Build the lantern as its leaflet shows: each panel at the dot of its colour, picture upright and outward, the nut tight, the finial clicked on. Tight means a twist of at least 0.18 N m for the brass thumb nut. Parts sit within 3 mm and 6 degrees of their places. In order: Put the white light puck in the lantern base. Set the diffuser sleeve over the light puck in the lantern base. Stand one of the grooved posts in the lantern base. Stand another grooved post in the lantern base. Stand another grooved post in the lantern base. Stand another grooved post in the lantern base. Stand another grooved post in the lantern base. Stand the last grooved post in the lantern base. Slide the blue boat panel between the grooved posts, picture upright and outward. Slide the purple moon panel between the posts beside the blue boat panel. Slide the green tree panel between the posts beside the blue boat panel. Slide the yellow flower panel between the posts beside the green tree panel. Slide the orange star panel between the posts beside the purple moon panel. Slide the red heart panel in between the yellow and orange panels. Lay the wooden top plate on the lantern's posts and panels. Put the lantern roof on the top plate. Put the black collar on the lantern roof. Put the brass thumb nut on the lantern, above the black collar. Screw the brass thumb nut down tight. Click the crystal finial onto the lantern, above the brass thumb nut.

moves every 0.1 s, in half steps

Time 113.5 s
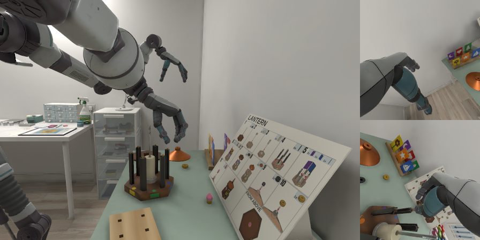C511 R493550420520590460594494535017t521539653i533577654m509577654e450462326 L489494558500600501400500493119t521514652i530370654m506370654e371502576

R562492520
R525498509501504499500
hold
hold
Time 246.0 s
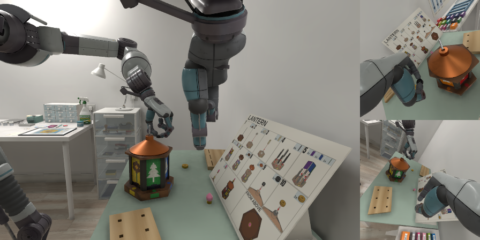C511 R509524333499600501520500598004t522541653i524575655m509554593e406453269 L480553442500600500410500543006t524462633i527427635m509444578e421451553

L487418418e536452451
L487422415e537454447
L485432414e540460441
L488436416e537464441
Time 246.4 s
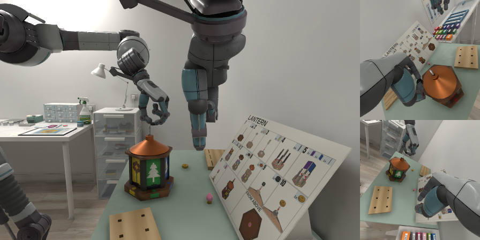C511 R509524332499600501520500598004t522541653i524575655m509554593e406453269 L477539427499600500410499543006t524462633i527427635m509444578e428441542

L489466435499500501500e530480451
L492500458
L497510483
L501502496
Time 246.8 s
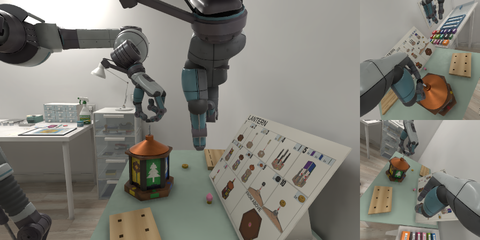C511 R509524332499600501520500598004t522541653i524575655m509554593e406453269 L475533414498600500410499543006t524462633i527427635m509444578e433440534

hold
hold
L501508499
L501514499500498500500
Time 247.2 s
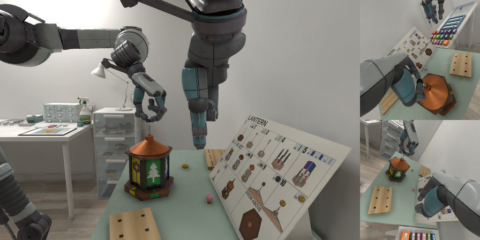C511 R509523333499600501520500598004t522541653i524575655m509554593e406453269 L476533415499600499410499543006t524462633i527427635m509444578e433440534

L501516499
L500512500
L500512500
L500514500
